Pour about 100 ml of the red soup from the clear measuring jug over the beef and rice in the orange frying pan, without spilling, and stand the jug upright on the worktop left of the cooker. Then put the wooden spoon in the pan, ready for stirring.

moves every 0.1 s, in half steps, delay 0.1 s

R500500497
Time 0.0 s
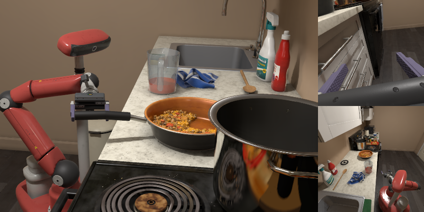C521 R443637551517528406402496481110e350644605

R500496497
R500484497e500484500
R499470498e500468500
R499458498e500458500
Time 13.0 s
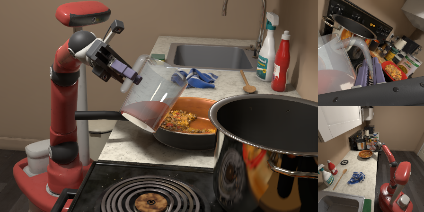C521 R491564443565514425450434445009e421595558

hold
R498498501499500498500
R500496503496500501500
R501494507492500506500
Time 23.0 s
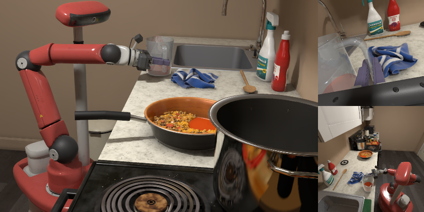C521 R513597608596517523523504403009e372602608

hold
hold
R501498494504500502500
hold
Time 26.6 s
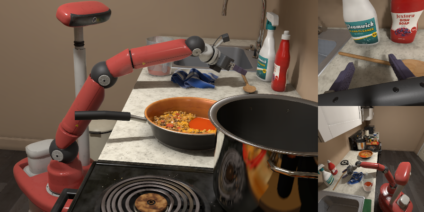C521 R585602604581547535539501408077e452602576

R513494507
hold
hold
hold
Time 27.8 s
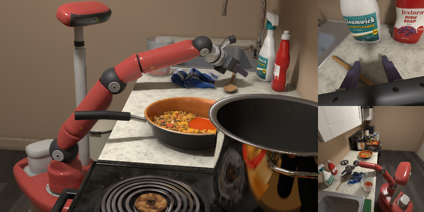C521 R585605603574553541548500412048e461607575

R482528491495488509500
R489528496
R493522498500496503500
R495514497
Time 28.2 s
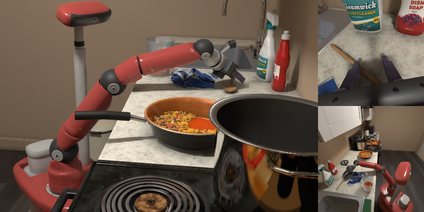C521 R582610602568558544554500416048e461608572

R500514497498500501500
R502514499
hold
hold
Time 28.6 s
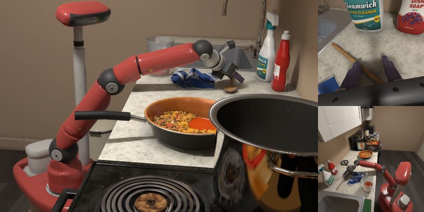C521 R582610601568557545555501416049e460607572

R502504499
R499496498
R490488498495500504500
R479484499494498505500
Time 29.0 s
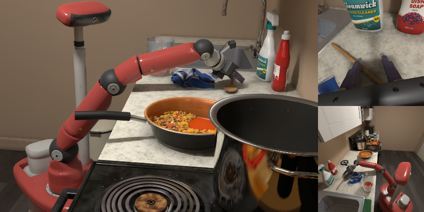C521 R582610601567559545555501416048e461608572

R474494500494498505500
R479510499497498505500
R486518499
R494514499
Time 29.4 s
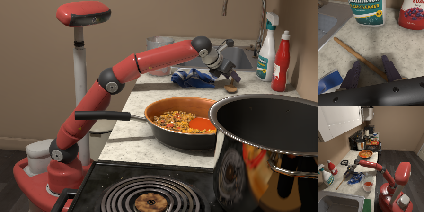C521 R578610601564563544556501417048e460607573

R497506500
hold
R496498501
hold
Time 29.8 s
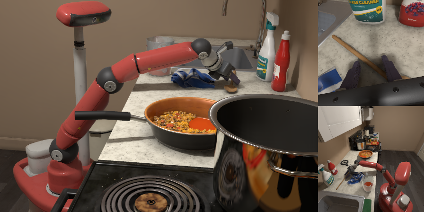C521 R578612601564563544556501417048e458606572

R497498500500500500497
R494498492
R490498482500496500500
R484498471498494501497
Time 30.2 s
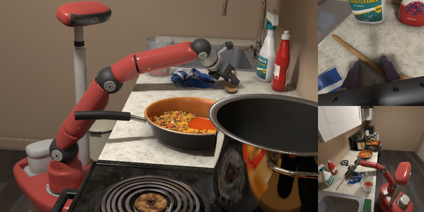C521 R577612600564563544557501418045e458606572

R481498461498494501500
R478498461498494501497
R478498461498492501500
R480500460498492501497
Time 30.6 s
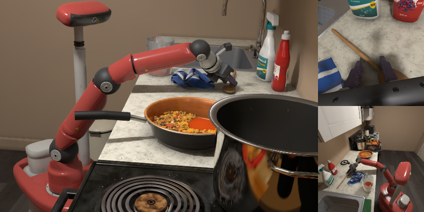C521 R574612592561564547560500420039e456605568

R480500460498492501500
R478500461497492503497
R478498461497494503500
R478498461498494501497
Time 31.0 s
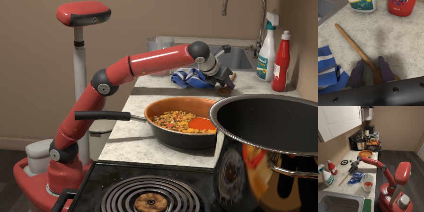C521 R570612583557566549565500424033e455606564

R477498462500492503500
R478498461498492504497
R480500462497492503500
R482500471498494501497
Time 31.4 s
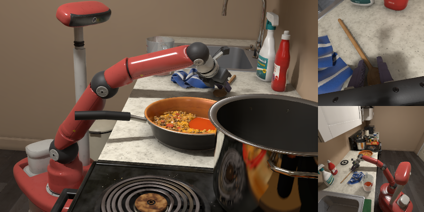C521 R566612575553567551569500428027e455606560

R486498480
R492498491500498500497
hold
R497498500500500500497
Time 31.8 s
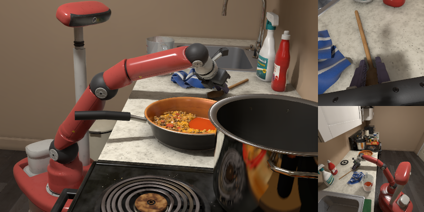C521 R564612571551568553571500430021e455607558

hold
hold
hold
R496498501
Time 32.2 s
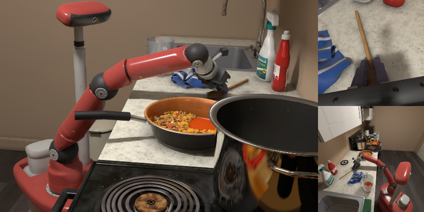C521 R564612571551568552571501430018e455607558

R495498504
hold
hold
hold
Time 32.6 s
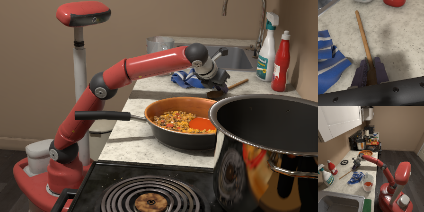C521 R563612571552568552571501430018e455607558

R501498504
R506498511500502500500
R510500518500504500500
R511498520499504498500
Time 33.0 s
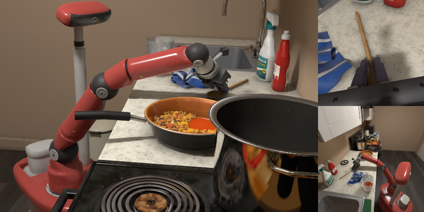C521 R565612573552568552570501429018e455607559

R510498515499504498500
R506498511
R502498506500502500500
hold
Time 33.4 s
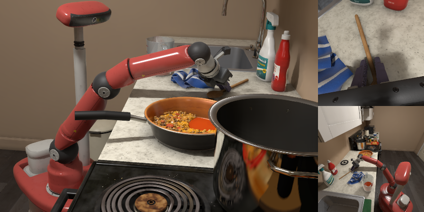C521 R567613576553568550569500427018e457607560

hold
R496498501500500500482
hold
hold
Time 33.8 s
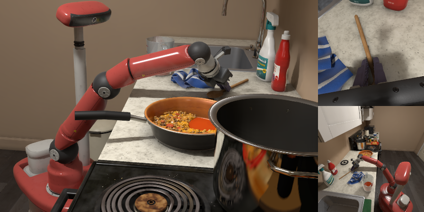C521 R567612576553568550568500427011e457607561

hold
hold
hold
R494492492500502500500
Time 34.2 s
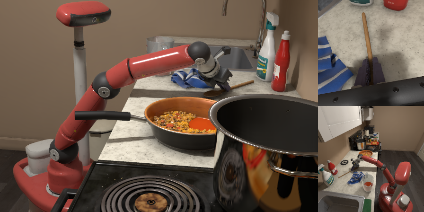C521 R567612576553568550568500427010e457607561

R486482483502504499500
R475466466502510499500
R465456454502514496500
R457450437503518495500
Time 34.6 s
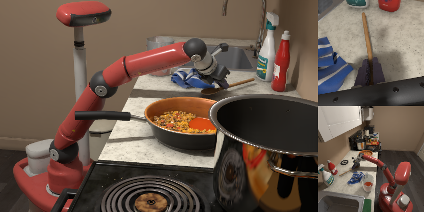C521 R564608571556567548564500423010e454606560

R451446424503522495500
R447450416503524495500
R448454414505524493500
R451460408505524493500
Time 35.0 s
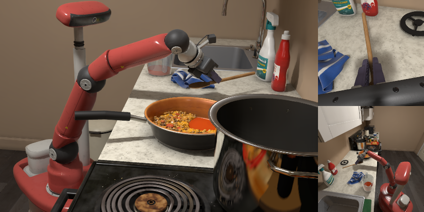C521 R554597554567563539551500414010e444601559

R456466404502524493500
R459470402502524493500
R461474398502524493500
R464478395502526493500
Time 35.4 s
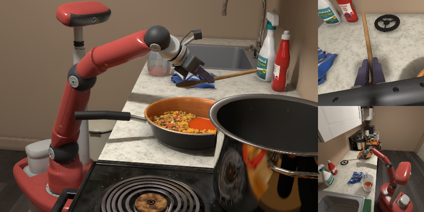C521 R544590533576559528534500406010e436599557

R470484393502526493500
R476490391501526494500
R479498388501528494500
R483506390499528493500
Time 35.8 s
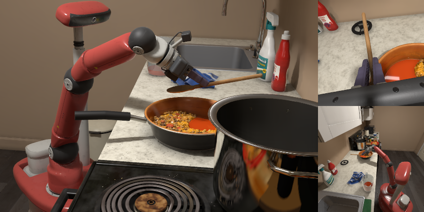C521 R539588509582555513515500401010e434600552

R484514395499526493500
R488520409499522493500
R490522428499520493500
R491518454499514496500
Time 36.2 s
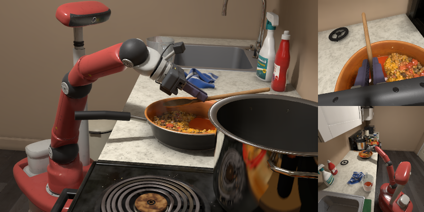C521 R536591488586551498497500400010e434602546

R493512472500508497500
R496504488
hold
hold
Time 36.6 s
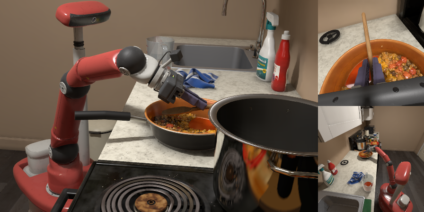C521 R535594482587550493492500400010e432602546

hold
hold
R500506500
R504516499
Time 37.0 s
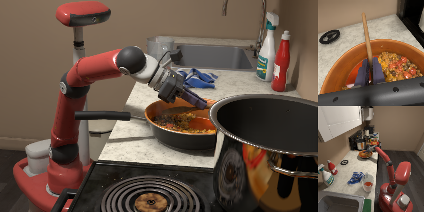C521 R535594482587550493492500400010e432602546

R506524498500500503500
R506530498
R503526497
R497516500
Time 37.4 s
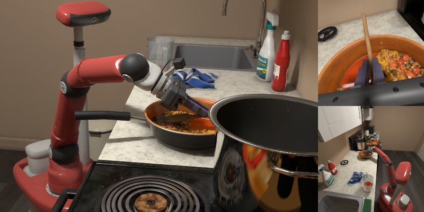C521 R537600482586551493492500400010e432602546

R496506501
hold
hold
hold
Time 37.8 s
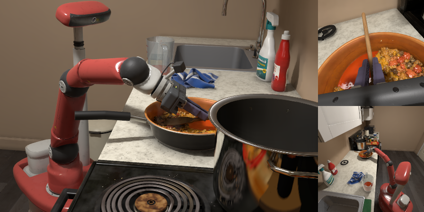C521 R537602482586551493492500400010e432601547

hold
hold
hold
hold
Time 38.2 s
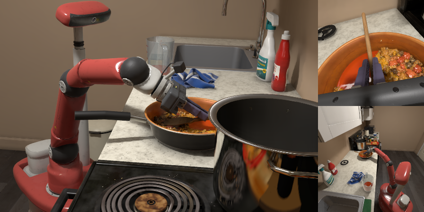C521 R537602482586551493492500400010e432601547

R497498500500500500522
hold
hold
hold
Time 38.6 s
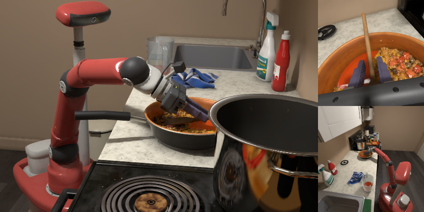C521 R537602482586551493492500400032e432601547

hold
hold
R494494502
R491484505
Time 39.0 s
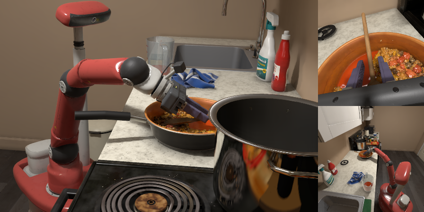C521 R537602482586551493492500400032e432601547

R482468510500502500503
R473454514
R461444524500500503515
R445444537
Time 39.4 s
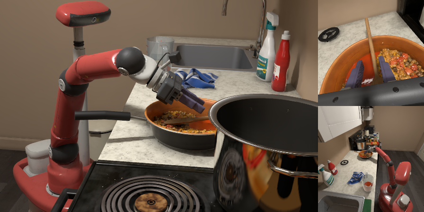C521 R533594484585551493491500400041e431600548

R435448550501500504523
R431454558501500507500
R436464555501498507522
R445470547501500507500
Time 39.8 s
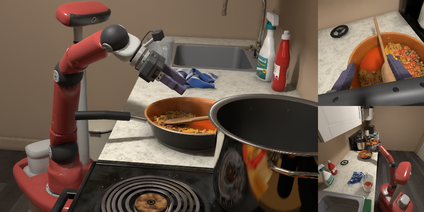C521 R520584495583555493491500400078e424596557

R458478534502500506505
R472486523
R483492511
R493496504498500501500
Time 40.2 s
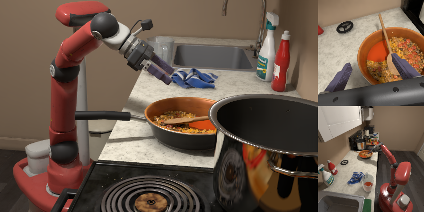C521 R512580502582558493492501400090e420594563

R496498501
hold
hold
hold
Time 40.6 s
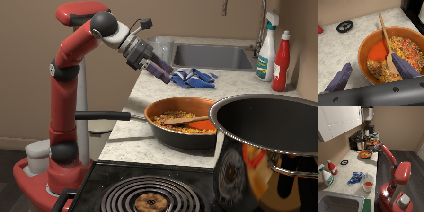C521 R512580502581558493491500400090e420593564

hold
hold
hold
hold
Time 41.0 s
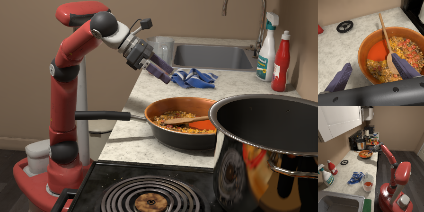C521 R512580502581558493491500400090e420593564

hold
hold
hold
hold
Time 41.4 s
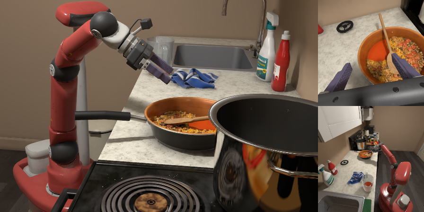C521 R512580502581558493491500400090e420593564

hold
hold
hold
hold
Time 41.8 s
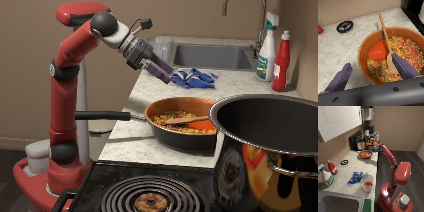C521 R512580502581558493491500400090e420593564

hold
hold
hold
hold
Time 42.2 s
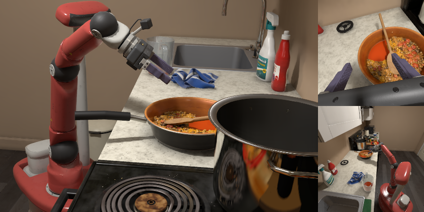C521 R512580502581558493491500400090e420593564

hold
hold
hold
hold
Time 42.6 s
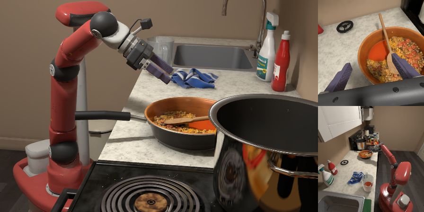C521 R512580502581558493491500400090e420593564

hold
hold
hold
hold
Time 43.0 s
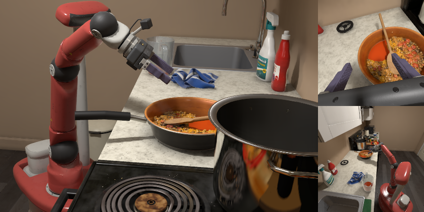C521 R512580502581558493491500400090e420593564

hold
hold
hold
hold
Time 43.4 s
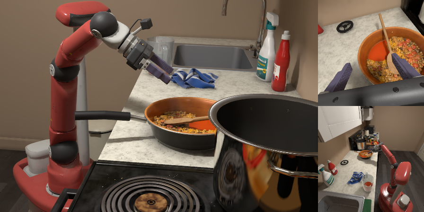C521 R512580502581558493491500400090e420593564

done
